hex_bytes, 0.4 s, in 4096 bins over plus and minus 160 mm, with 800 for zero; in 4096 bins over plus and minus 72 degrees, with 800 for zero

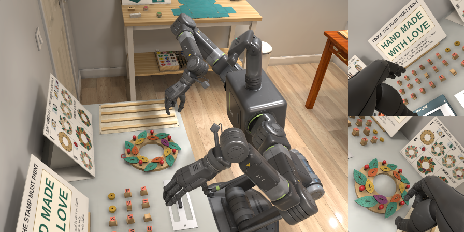R 31 913 1190, -4 100 0, -89 -3 -46, 22, tips 15 21 125, 15 73 125, 6 43 74, -10 40 66, -22 39 60. L 64 789 639, -3 100 0, 98 3 17, 96, tips 15 12 123, 21 -106 124, 4 -106 125, -13 -107 122, -28 -104 102. Base. Camera 1898, 2 62 78, 100 -3 0

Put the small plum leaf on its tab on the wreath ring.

7C579E7578018087CDC5A8008008008008008008008008008008008008008008007F9803802800800800000800800800800800800800800800800800800800800800800800800
